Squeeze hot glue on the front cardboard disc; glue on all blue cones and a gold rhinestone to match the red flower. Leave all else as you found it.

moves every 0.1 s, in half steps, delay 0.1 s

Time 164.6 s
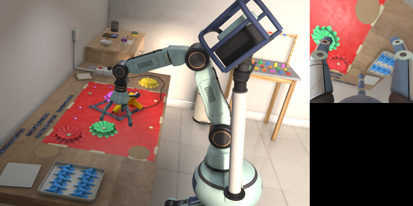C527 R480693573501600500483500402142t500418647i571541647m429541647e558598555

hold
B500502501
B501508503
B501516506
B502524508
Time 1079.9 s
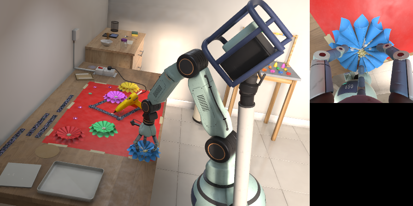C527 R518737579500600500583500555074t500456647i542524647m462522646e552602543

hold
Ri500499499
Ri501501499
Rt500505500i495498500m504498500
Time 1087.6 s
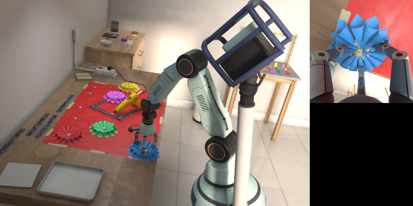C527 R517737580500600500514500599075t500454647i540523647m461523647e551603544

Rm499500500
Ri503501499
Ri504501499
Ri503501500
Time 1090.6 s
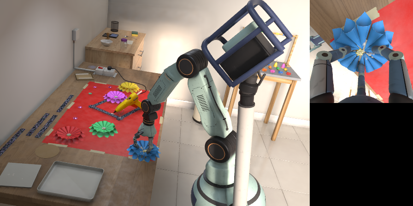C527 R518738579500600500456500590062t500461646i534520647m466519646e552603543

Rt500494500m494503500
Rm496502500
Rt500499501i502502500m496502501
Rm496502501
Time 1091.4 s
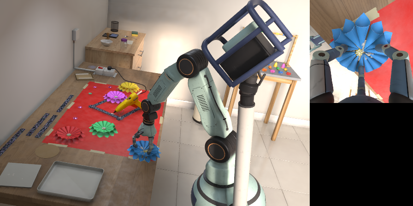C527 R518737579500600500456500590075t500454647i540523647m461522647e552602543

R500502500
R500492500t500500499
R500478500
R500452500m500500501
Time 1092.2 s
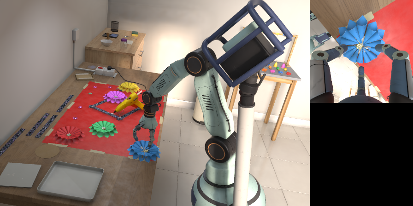C527 R518724579500600500457500590077t500454646i540523647m459523647e559597537

hold
R500500500
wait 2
R500492500500494500500t500505500i491495500m509495500
R498478499500484500500
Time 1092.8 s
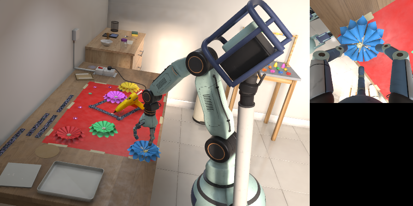C527 R518723579500600500456500590077t500454647i540523647m459523647e560597537

R495454491500458500500t500505500i496498500m504498500
R490432481500432500500t500506500i496498500m504498500
R482434465500418500500t500502500i499499500m502499500
R474446451501410498500t500505499i493496499m507496499
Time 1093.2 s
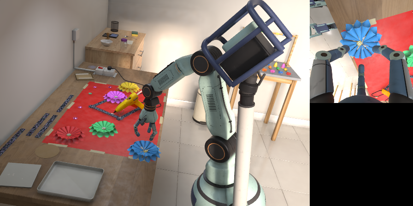C527 R516712576500600500425499566061t500461647i533519647m467519647e567593530

R470460445499410497500t500502500i499500500m501500500
R466468444498410499500t500505499i496497499m504498499
R467470442500406500500t500501500i502501500m499501500
R468472440500408500500
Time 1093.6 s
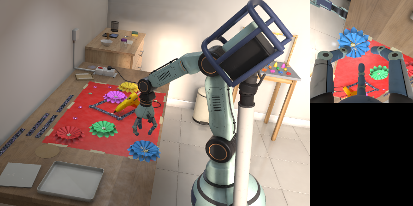C527 R509703564500600500400500503053t500465646i529517646m470517646e571591525

R467470437498410499500
R467470437498412499500
R465468437498418499500
R469470442500434500500
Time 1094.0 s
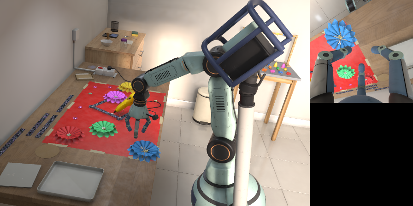C527 R502697550500600500421501439055t500464647i531518646m470518646e572591523

R478480459499456502500
R489490478497480501500
R496496494498494499500
hold
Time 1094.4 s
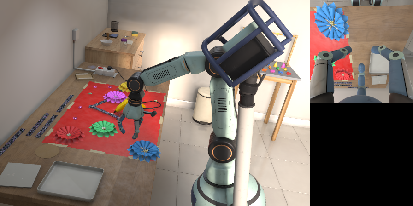C527 R498693542500600500441500420055t500464647i531518646m470518646e573591523

hold
hold
B500499500
B500497500
B500495500
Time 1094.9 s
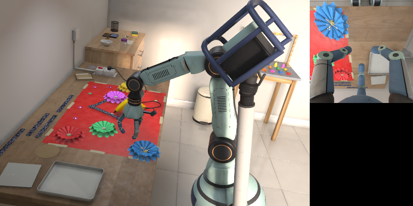C527 R498693543501600500441500420055t500464647i531518646m470518646e573591523

B500493500
B500492500
B500490500
B500489500
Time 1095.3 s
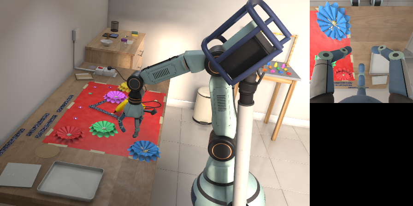C527 R498693546501600500441500420055t500464647i531518646m470518646e573591527

B500487500
B501486500
B501484500
B500483500
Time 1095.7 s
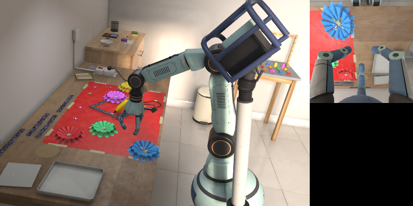C527 R498693553501600500441500420055t500464647i531518646m470518646e573591533

B500481500
B500479501
B500478501
B501477500
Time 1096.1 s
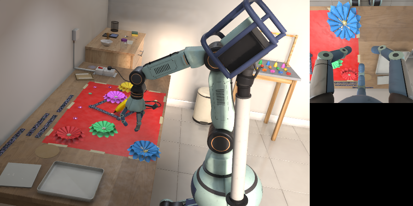C527 R499693561501600500441500419055t500464647i531518646m470518646e575591542

B501476500
B500475500
B500473500
B500472500
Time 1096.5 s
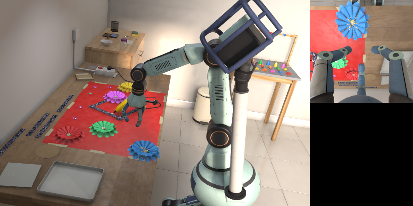C527 R501693572500600500441500419055t500464647i531518646m470518646e576591553

B501470500
B501470500
B501469500
B500468501
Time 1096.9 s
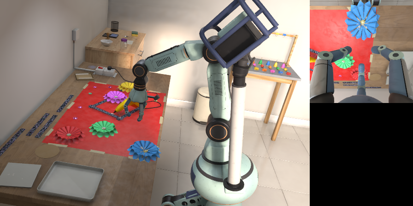C527 R502693586501600500441500419055t500464647i531518646m470518646e577591566

B500467501
R500500500 B500466500
B501464500
B501464500
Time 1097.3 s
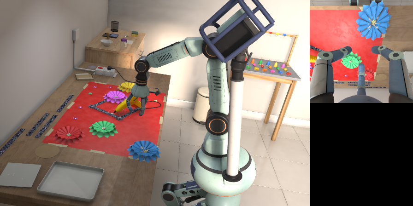C527 R503693601500600500441500419055t500464647i531518646m470518646e578591581

B501463500
B500462500
B500462501
B501461501
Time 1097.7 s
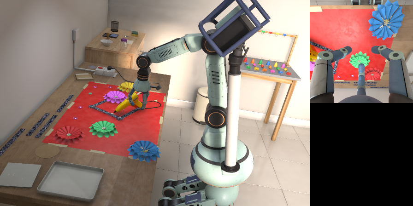C527 R505693617500600500441500419055t500464647i531518646m470518646e580591597

B501461500
B501461500
B500460500
B500460500
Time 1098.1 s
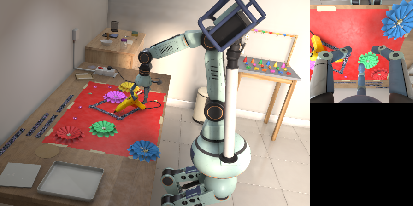C527 R506693634501600500441500419055t500464647i531518646m470518646e582591615

B501460500
B501459501
B501459501
B501459500
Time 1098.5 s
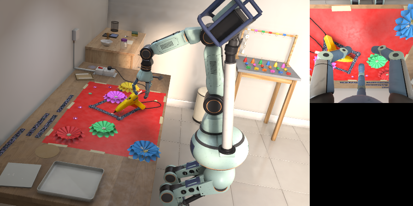C527 R508693652501600500441500419055t500464647i531518646m470518646e583591632

B500459500
B500459500
B501459500
B501460500
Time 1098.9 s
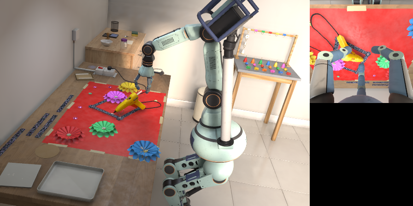C527 R510693670500600500441500419055t500464647i531518646m470518646e585591650

B501460501
B501461501
B500461500
B500461500
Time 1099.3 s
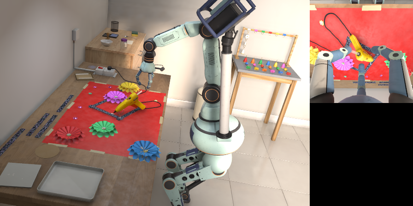C527 R511693687501600500441500419055t500464647i531518646m470518646e587591668

B501462500
B501463500
B501463500
B500463501
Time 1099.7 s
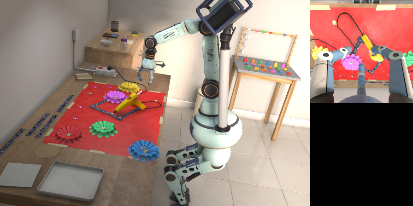C527 R513693703501600500441500419055t500464647i531518646m470518646e588591684

B500465501
B500466500
B501467500
B501468500
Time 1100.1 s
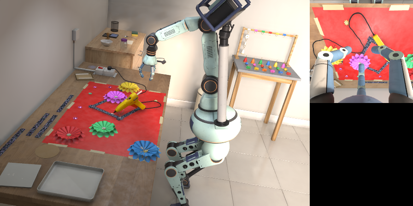C527 R514693719500600500441500419055t500464647i531518646m470518646e590591699

B501468500
B500470500
B500471500
B500472500
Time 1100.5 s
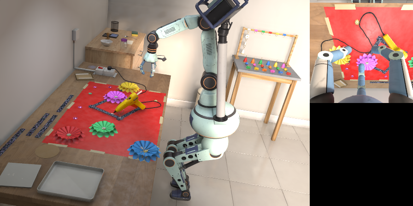C527 R516693732500600500441500419055t500464647i531518646m470518646e591591713

B501473501
B501474501
B501475500
B500477500
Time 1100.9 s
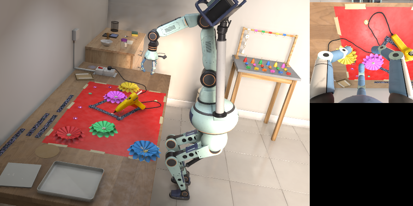C527 R516693744501600500441500419055t500464647i531518646m470518646e592591724

B500478500
B500480500
B500481500
B500483500
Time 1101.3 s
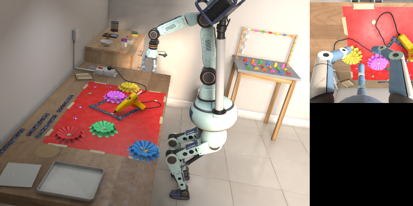C527 R517693752501600500441500419055t500464647i531518646m470518646e593591733

B500484500
B501486500
B501487500
B500488500
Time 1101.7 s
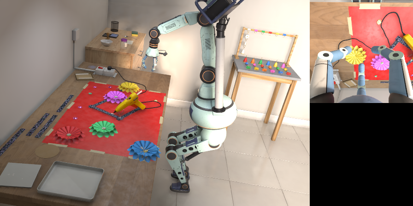C527 R518693759501600500441500419055t500464647i531518646m470518646e593591740

B500490500
B500492500
B500494500
B500496500
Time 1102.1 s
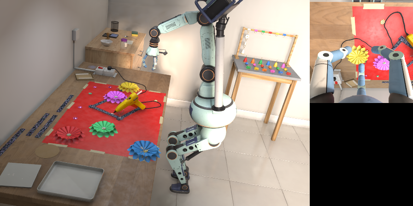C527 R518693763501600500441500419055t500464647i531518646m470518646e593591744

B500497500
hold
hold
hold
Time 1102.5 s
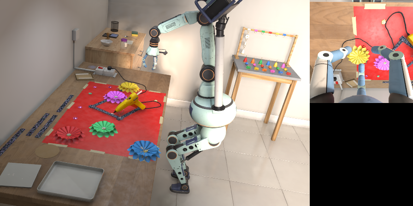C527 R518693763500600500441500419055t500464647i531518646m470518646e594591744

R492506499500506500500t500492500i506504500m493504500
R479512498500518500500i507504500
R453528499500546500500t500493500
R428544497500574500500
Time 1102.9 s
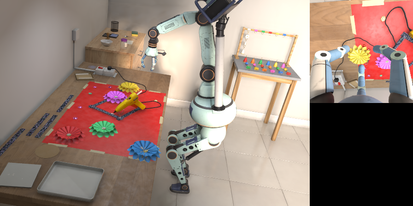C527 R513696763501600500428500430069t500457647i537521646m464521646e588592746

R420550496500590500500
R422548495499598502500
R424548496501602503500
R423548498501600503500
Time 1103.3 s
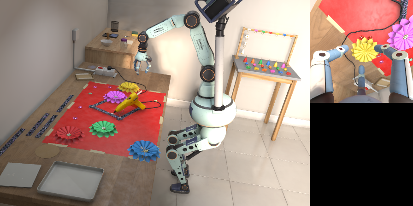C527 R496707762501600500400501495071t500456647i538522646m463522646e570601748

R422548497499590502500
R429544495499576502500
R451530498501550503500
R477516499501522503500
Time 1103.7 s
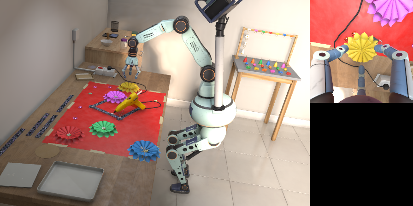C527 R482716762501600500412501548071t500456647i538522646m463522646e557610750

R492504499499508502500
R498500499499502502500
hold
hold
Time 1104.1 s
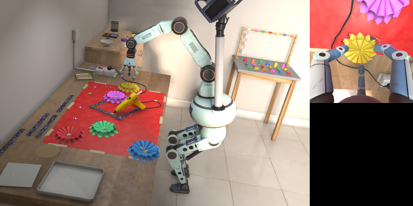C527 R481716761500600500414500551071t500456647i538522646m463522646e556611750

R500506506
R502516516
R507536537
R509556553
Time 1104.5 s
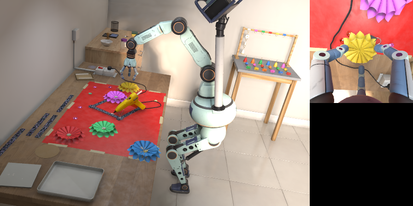C527 R481721766500600500414500551071t500456647i538522646m463522646e555612751

R507566546
R505566530
R501544513
R500524504
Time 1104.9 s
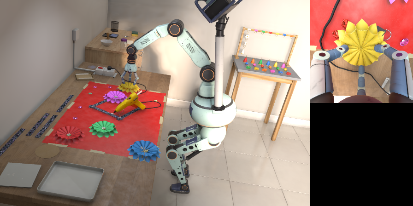C527 R483733773500600500414500551071t500456647i538522646m463522646e550618755

R500508500
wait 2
R500500500
R500502500
hold
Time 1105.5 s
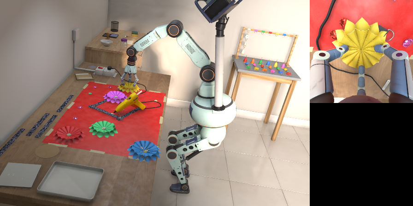C527 R483735773500600500414500551071t500456647i538522646m463522646e550618756

R500502500
R500502500
R500502500
R500502500
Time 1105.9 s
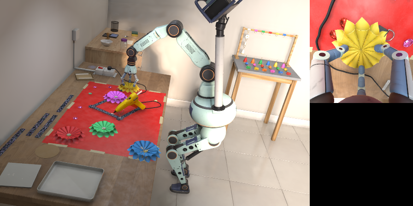C527 R483735773500600500414500551071t500456647i538522646m463522646e549618756

hold
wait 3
R500502500
hold
R500502500
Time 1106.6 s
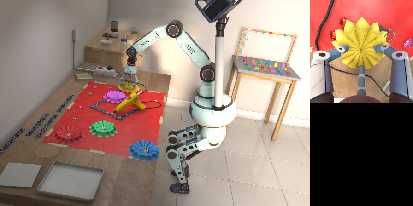C527 R483735773500600500414500551071t500456647i538522646m463522646e549619756

R500502500
R500502500
R500502500
hold
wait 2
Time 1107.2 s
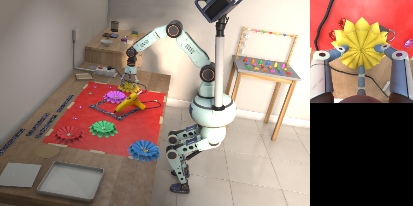C527 R483736773500600500414500551071t500456647i538522646m463522646e549619756

hold
R500502500
hold
R500502500
R500502500
R500504500
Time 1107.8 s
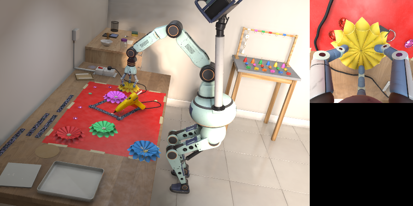C527 R483736773500600500414500551071t500456647i538522646m463522646e549619756

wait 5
R500502500
hold
R500504500
Ri500500501
R500502500t500499500
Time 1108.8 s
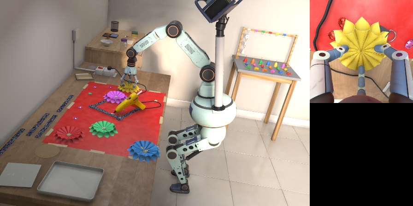C527 R483737773500600500414500551070t500457646i538522646m463522646e549619756

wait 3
Ri501501500
hold
R502502501i502501500
R502502505
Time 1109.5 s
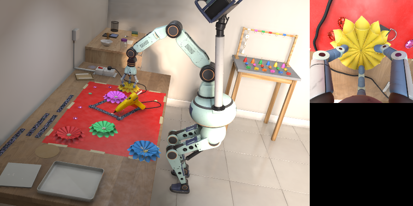C527 R483737773500600500414500551071t500456646i537522647m463522646e549619756

R506502513
R509502521
R513502527500498500500t500499501
R517502533500494500500
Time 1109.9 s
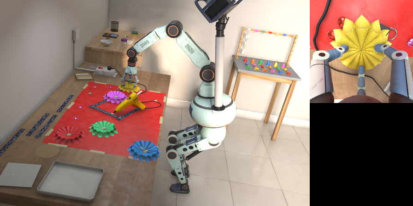C527 R484737776500600500414500551071t500456646i539522647m463522646e549619758

R520502532502486501500
R520502530502478501500i500501500
R521502528500472500500
R520502525500470500500
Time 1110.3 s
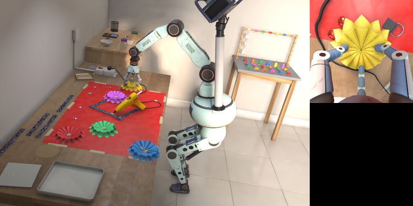C527 R488737782500600500408500540072t500456647i539522647m463522646e551618760

R520502521502472501500
R520502519502472501500i499500500
R522502520502472501500
R522502520502472501500
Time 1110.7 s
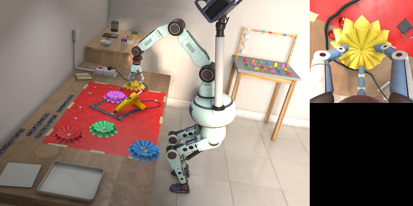C527 R493737787500600500402500520072t500456647i538522647m463522646e553616762

R521502517500476500500t500500499
R514502514500486500500
R507500509500492500500
R503500503t500499500
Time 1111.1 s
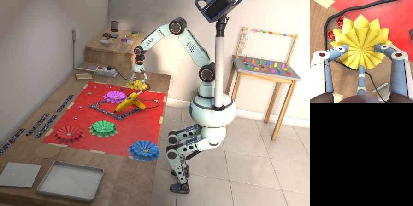C527 R497737790500600500400500506071t500456646i538522647m463522646e555615763

hold
hold
hold
R501500498
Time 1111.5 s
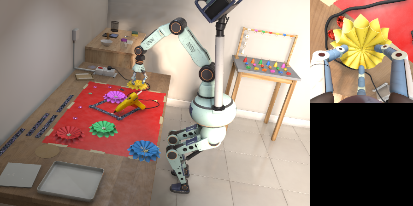C527 R497737790500600500400500505071t500456646i538522647m463522646e555615763

R500500496502506501500t500500501
R499502491502512501500
R499502487500518500500
R500502483500526500500
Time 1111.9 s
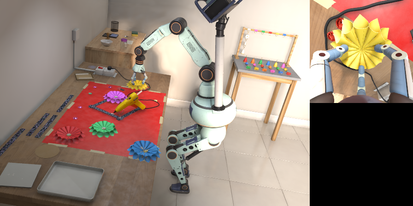C527 R497737789500600501401500511071t500456647i538522647m463522646e555615762

R500502483500530500500
R501502481500532500500
R499502480499532502500t500499500
R499502480499530502500
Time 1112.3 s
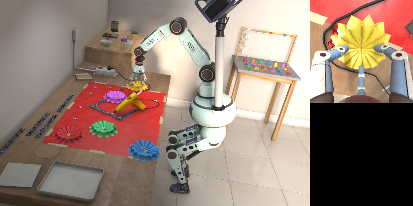C527 R497737785500600501406500533070t500458647i538522647m463522646e555614760

R500502485500522500500i501500500
R500502489500514500500t500498499
Rt500497500m499500501
hold
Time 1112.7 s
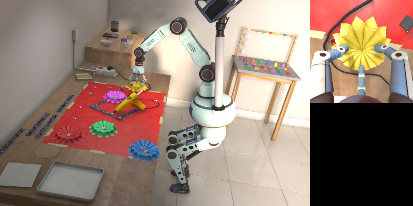C527 R497737782500600501412500547070t500458646i538522646m463522646e555614759

hold
Rt500497500
Rt500505501i506503501m505497500
hold
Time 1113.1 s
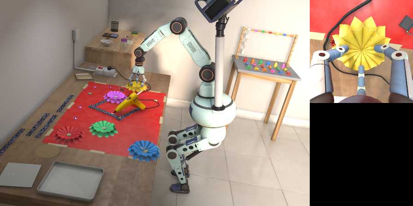C527 R497737782500600501412500547071t500457646i538522646m462522647e555614759

hold
Ri506503500
Ri506503500
Rt500501500i506503500
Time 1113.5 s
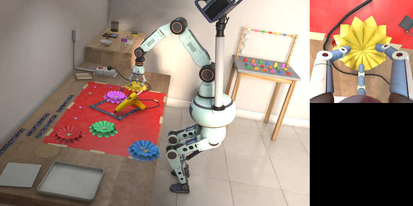C527 R497737782500600500412500547066t500462647i541524647m467519647e555613759

Rt500502500i506504500m501499499
Ri506504500m502499499
Rt500502501i506504500
Rt500502501i506504500
